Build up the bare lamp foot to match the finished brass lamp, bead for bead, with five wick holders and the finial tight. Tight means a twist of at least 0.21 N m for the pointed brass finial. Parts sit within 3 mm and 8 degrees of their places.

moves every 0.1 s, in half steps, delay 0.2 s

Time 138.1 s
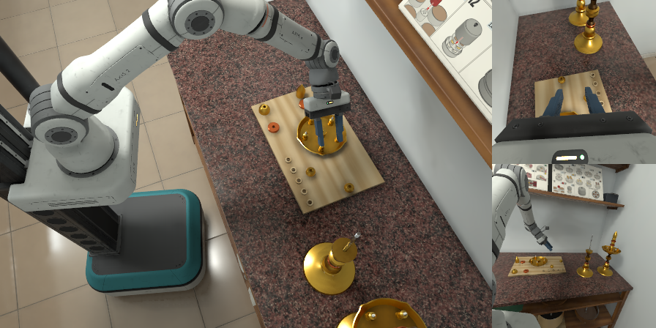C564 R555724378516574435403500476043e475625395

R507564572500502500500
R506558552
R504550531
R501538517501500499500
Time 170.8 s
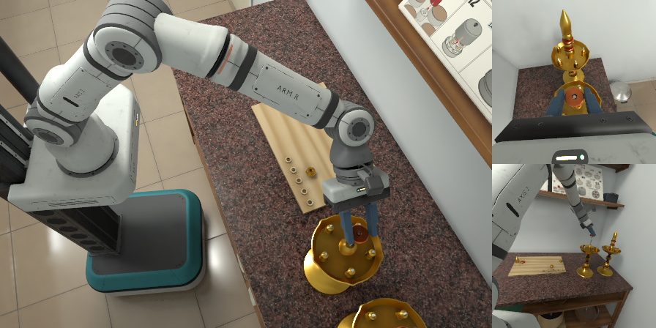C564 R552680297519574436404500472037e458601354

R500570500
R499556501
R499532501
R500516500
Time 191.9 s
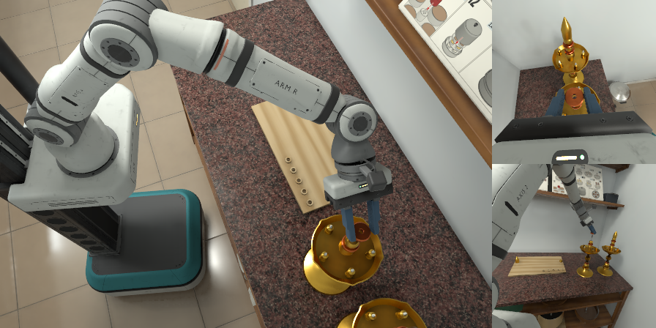C564 R552675297519574436404500472037e457600354

R499510501
R499508501
R500508500
hold
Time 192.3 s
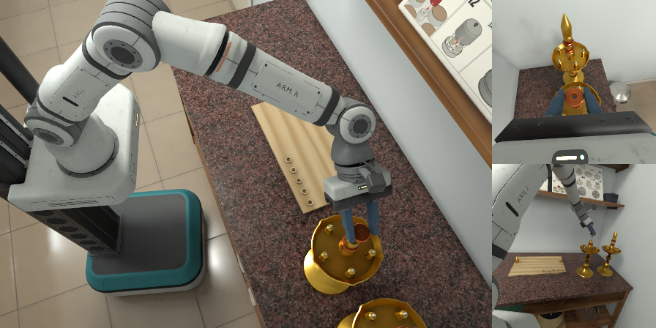C564 R552677297519574436404500472037e458600354

hold
R500498500
R500500500
R500512500
R500528500
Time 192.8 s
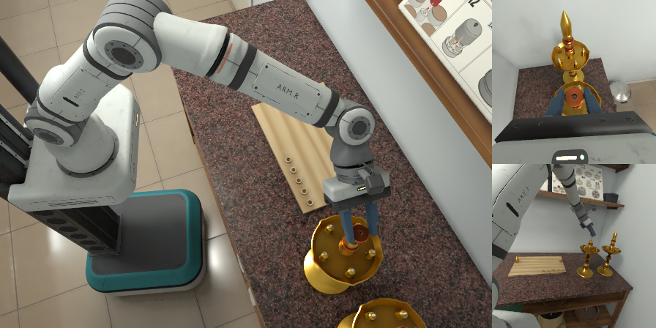C564 R552678297519574436404500472037e458601354

R500544500
R499546501
R500534500
R500518500
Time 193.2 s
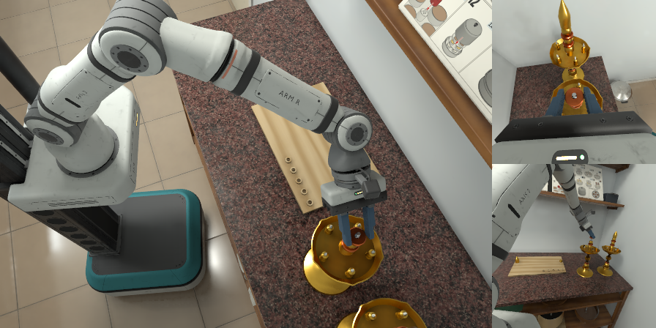C564 R552685297519574436404500472037e459602354

R500506500
hold
hold
R500500500500500500511
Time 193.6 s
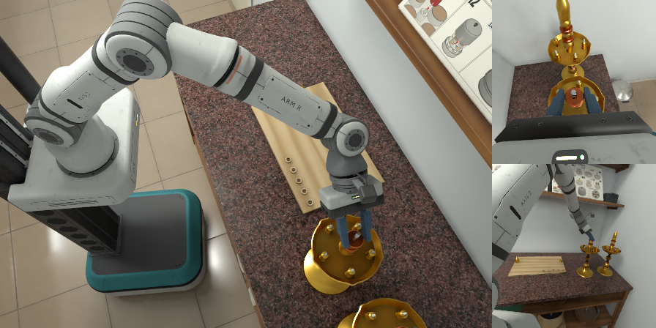C564 R552688297519574436404500472037e461604353

hold
hold
hold
R499498501
R497492506
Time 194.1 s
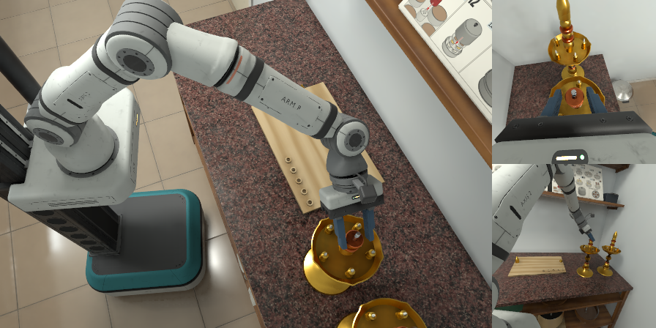C564 R552688297519574436404500472048e461604353

R496484513
R493474526
R492466539
R492468555
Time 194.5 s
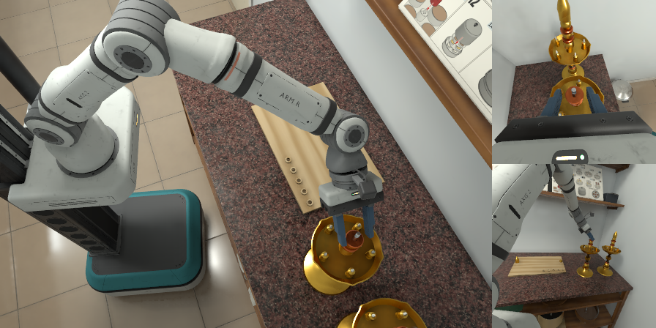C564 R552686299519574436404500472048e460603354

R497480571500500500496
R507506583
R518534587
R526562584
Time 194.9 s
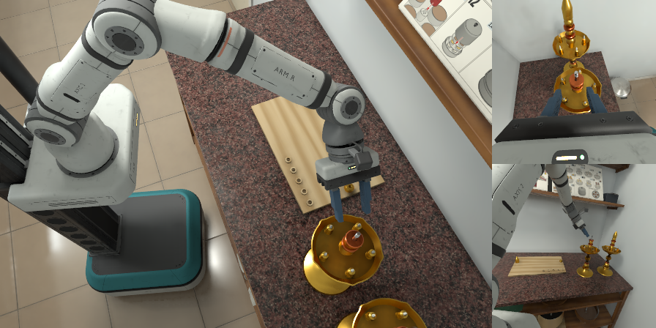C564 R551681311519574436404500472044e457599359

R531576578
R533584574
R534588569
R534592564
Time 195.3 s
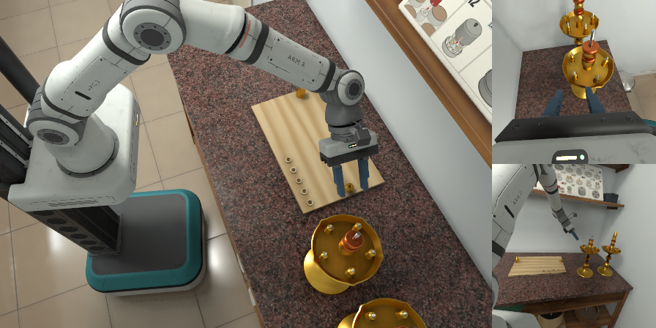C564 R556694328519574435404500472044e463604367

R535596559
R535596557
R535596554
R533598550
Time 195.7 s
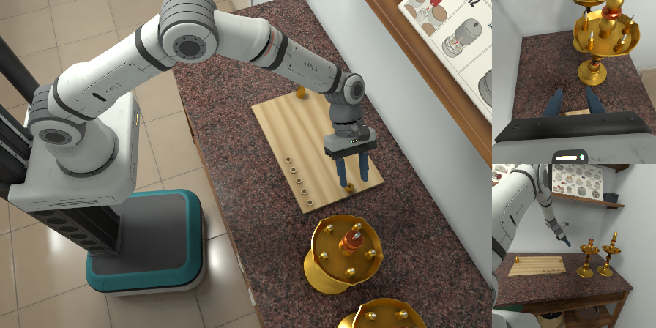C564 R564713341518574435404500472044e474617374

R530596544
R524590536
R519580526
R512564517
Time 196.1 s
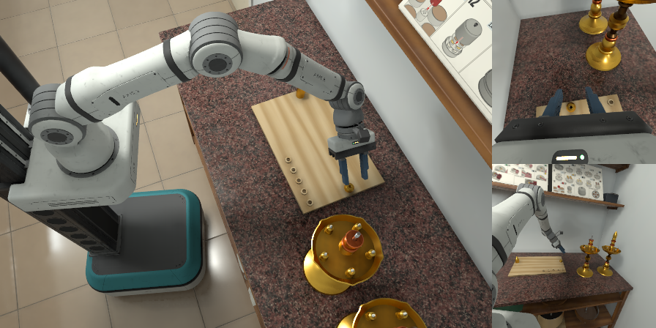C564 R571733351518574436404500472044e483635380

R507548510
R502528504
R501514501
R500506500
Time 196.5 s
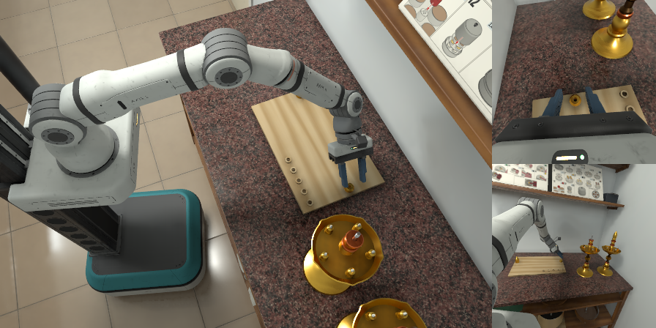C564 R573746354519574436404500472044e488647382

hold
hold
hold
R499504499
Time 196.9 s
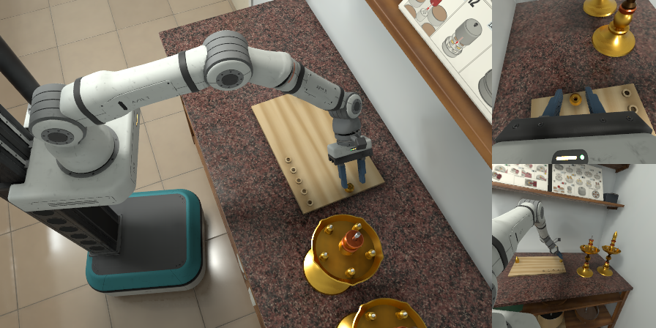C564 R573747354519574436404500472044e488649382

R499512499
R499524499
R500532500
R500536500
R499534501
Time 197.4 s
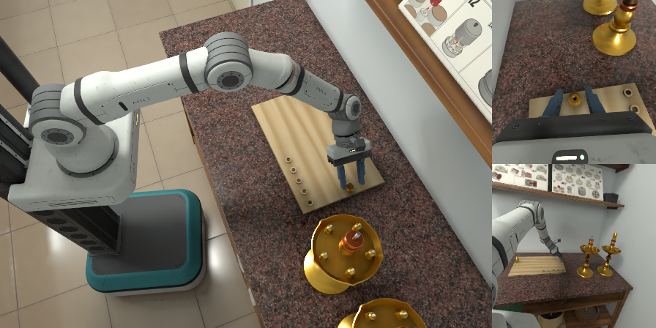C564 R573749354519574436404500472044e488650382

R499522501
R497512500
R499504499
hold
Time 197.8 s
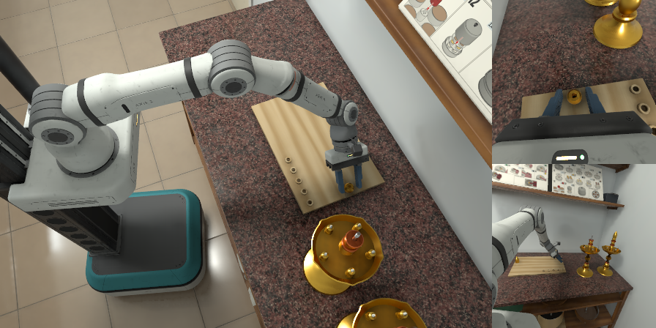C564 R573756354519574436404500472044e490655383

hold
R500500500500500500474
hold
hold
hold
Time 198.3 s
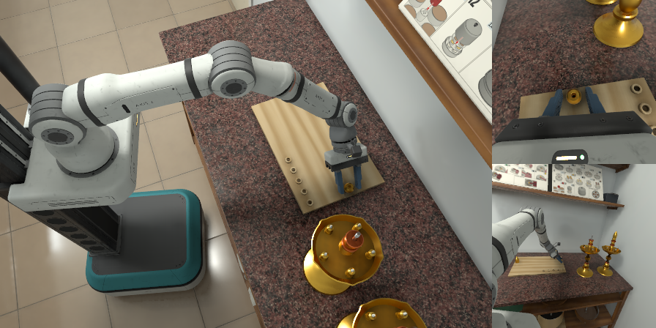C564 R573757354519574436404500472044e490656383

hold
hold
hold
hold
R500490500
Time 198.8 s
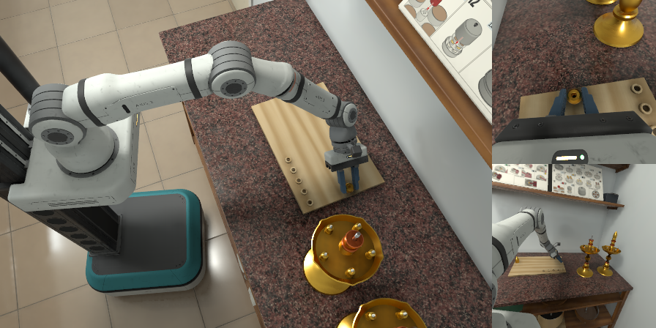C564 R573757354519574436404500472029e490656383

R500478500
R500458500
R497442497
R493424490
R487412482
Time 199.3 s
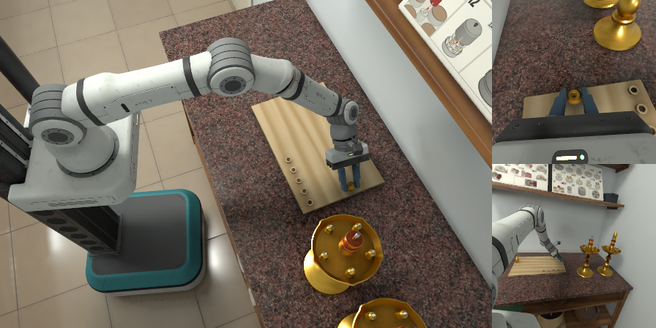C564 R573753354519574436404500472029e489653382

R480402471
R476396464
R473394456
R471394452
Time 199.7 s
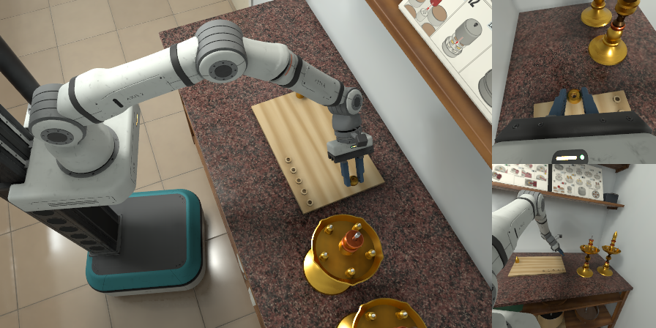C564 R570736351519574436404500472029e485638380

R470396450
R470398447
R472398444
R472400442
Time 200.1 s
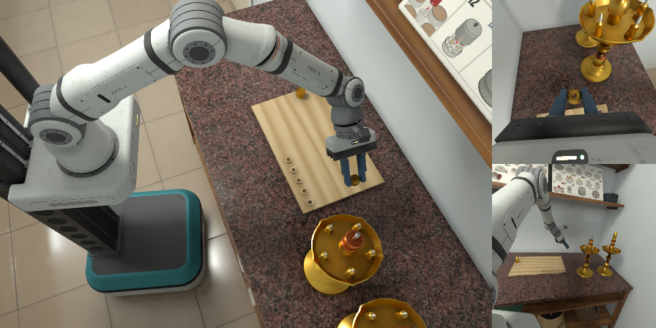C564 R565714341519574436404500472029e476620374

R473402437
R473406432
R476412426
R477420422
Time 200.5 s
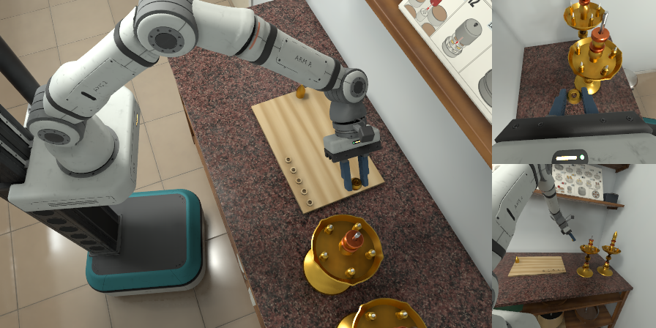C564 R559694329519574436404500472029e466607368

R481432417
R485442416
R488462421
R492480432
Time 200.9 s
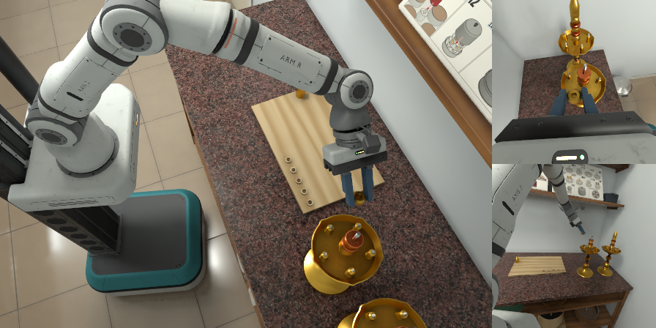C564 R554678313519574436404500472029e458600361

R497498451
R500506467
R501510482
R498508493
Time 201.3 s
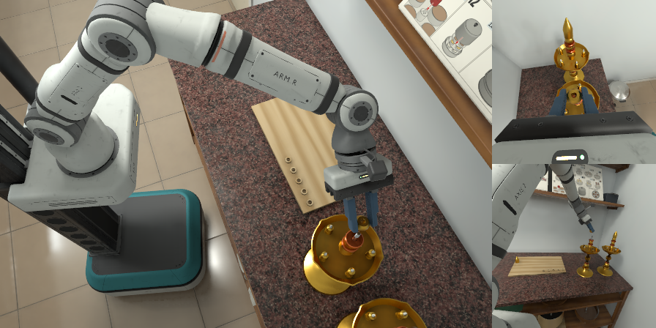C564 R552673299519574436404500472029e456599356

hold
hold
hold
R501504501
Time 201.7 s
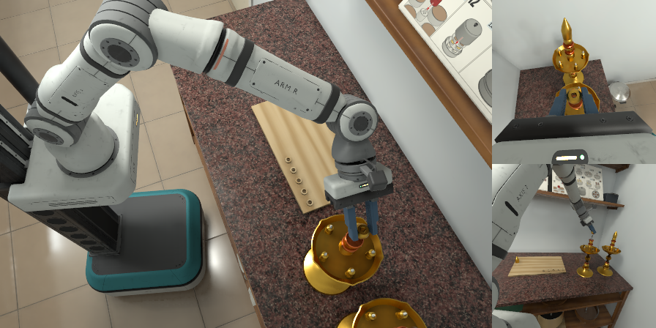C564 R552674297519574436404500472029e457599354

R501508501
R501510501
R499510501
R499510501
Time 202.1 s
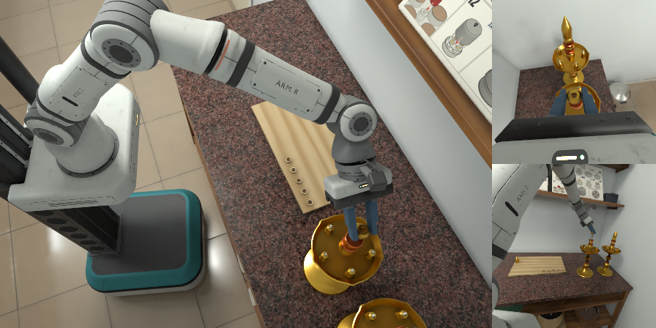C564 R552676297519574436404500472029e457600354

R500508500
R500506500
hold
hold
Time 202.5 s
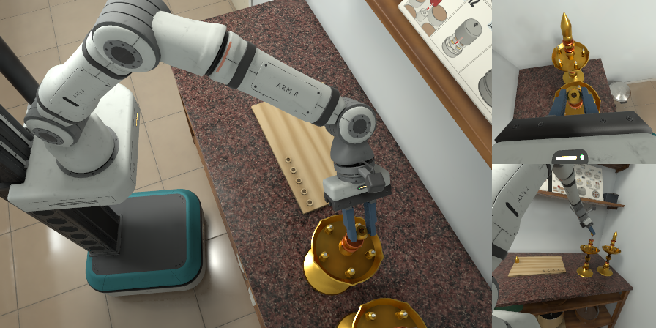C564 R552677297519574435404500472029e458600354

hold
R500510500
R500522500
R500536500
R500538500
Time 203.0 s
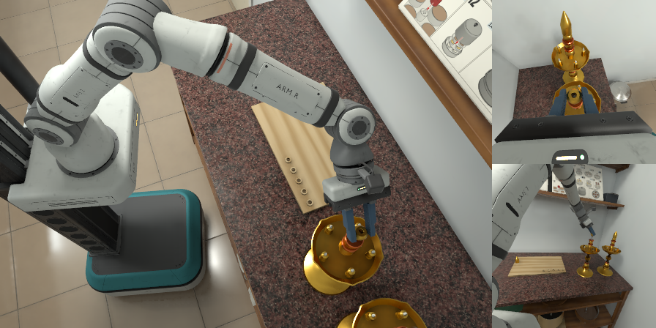C564 R552679297519574436404500472029e458601354

R500528500
R500514500
hold
hold
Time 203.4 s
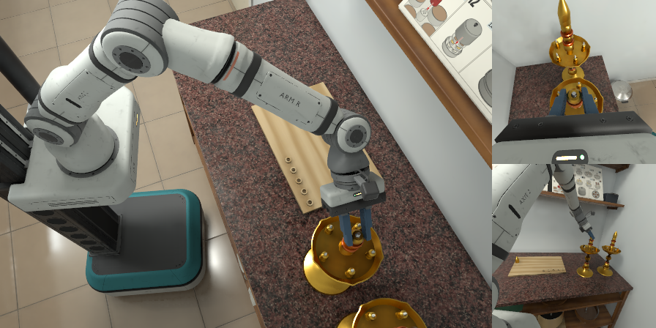C564 R552685297519574436404500472029e460603354

hold
R500500500500500500512
hold
hold
hold
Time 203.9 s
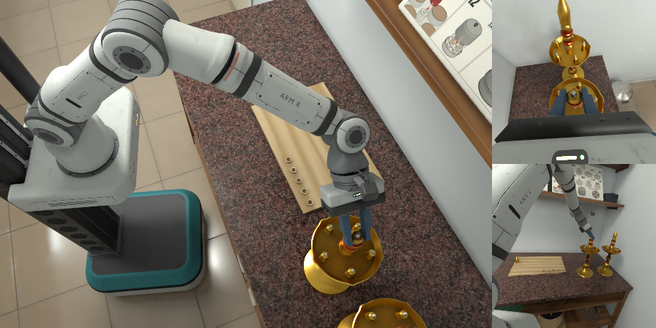C564 R552686297519574435404500472029e460603354

R499496504
R498490509
R495480517
R491470527
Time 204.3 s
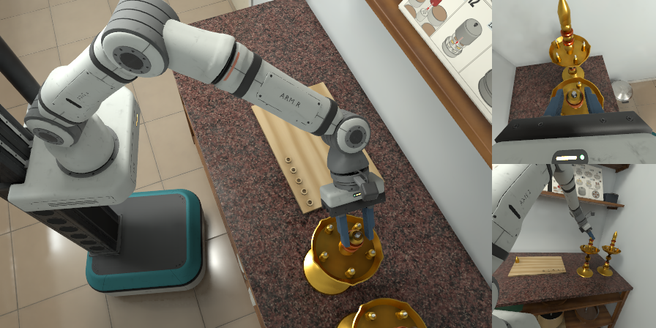C564 R552686297519574435404500472041e460603354

R488464546503500500500
R484464564506498500500
R482474587509496502500
R481490605511494502500
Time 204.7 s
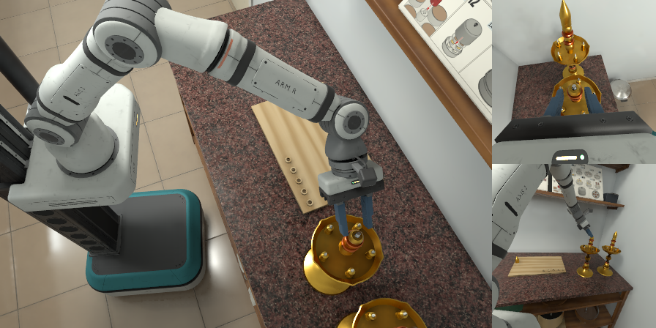C564 R551680303519574436404500472041e457599357

R482510620514492505507
R484524629517490505500
R487534632517488508500
R490542635517488508500
